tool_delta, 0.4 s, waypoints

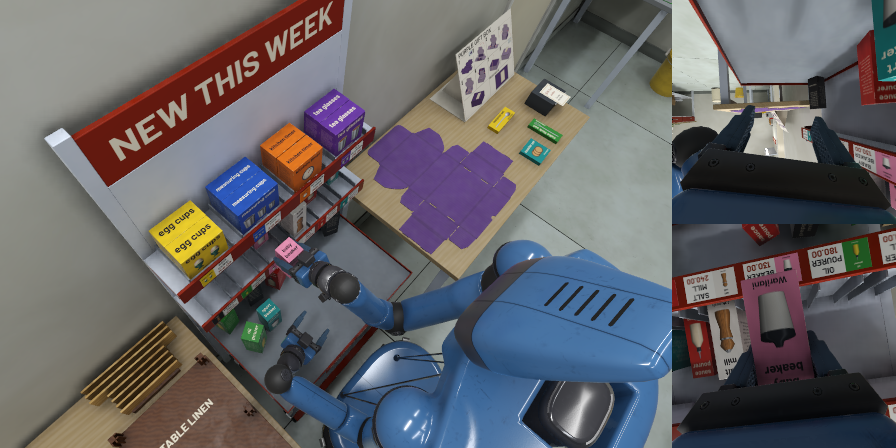R -60 1086 498, -67 44 60, -66 0 -75, 60. L 21 1303 360, 41 46 79, -80 -23 55, 79. Base. Camera 2160, 6 87 48, 100 -7 0

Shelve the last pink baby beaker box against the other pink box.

R477499550500500500497 L500500500500500500500 B500500500
